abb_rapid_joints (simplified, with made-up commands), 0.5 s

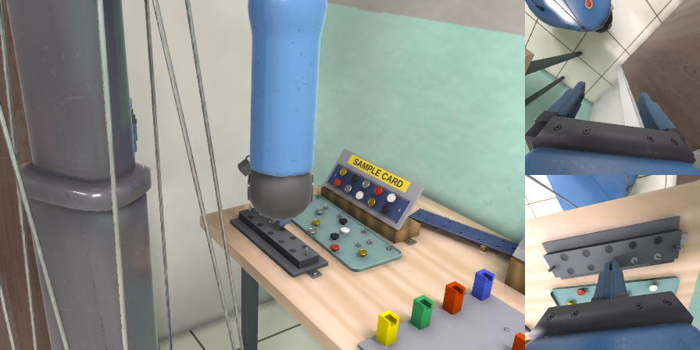R joints -19 -15 112 0 -97 54, 327 -128 59, 0 0 -100, 57 82 0, 3. L joints 24 -4 116 0 -112 -26, 371 341 137, 0 0 -100, 5 100 0, 94. Torso joints 736. Base. Camera -652 -490 617, 84 36 -40, 40 -92 2
T_ROB_R: MoveAbsJ [-19.4,-14.8,111.7,0.0,-97.1,54.3], v10, fine, tool0;
T_ROB_R: g_MoveTo 2.5;
T_ROB_L: MoveAbsJ [23.5,-4.5,116.4,0.3,-111.8,-26.2], v10, fine, tool0;
T_ROB_L: g_MoveTo 94.0;
Set_torso [736.3];
Set_base [0.0,0.0,0.0];

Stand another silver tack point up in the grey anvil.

T_ROB_R: MoveAbsJ [-19.4,-14.9,109.4,0.1,-94.7,54.2], v30, fine, tool0;
T_ROB_R: g_MoveTo 0.0;
